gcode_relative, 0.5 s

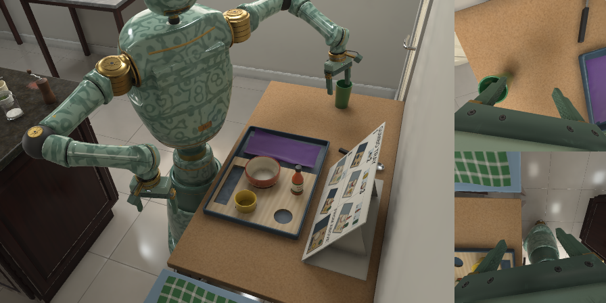R 375 -330 169, 0 -1 -100, -70 -71 0, 100. L 288 562 155, 17 1 -98, 3 -100 0, 94. Base. Camera 1173 -567 1111, -62 39 -68, 59 80 -8

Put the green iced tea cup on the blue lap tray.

T2 G91 G1 X-39.6 Y77.8 Z-0.9 A-0.4 B-1.9 C-0.1 S93.6
